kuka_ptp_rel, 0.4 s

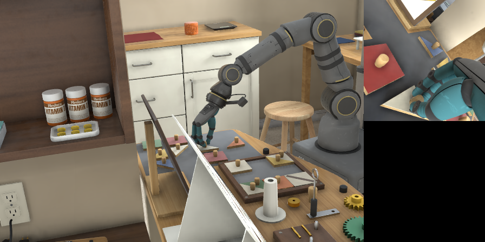R joints 22 12 11 105 14 28 -25, 536 -58 27, 0 0 -100, 100 6 0, 6, tips 13 31 104, 20 49 106, 6 49 106. Torso joints 356. Base. Camera 1101 1042 568, -38 -85 -35, -90 43 -7

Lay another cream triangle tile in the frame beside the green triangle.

PTP_REL {A1 -4.29, A2 -2.39, A3 -0.25, A4 -2.44, A5 -5.06, A6 3.94, A7 8.17}
GRIP(0.0)
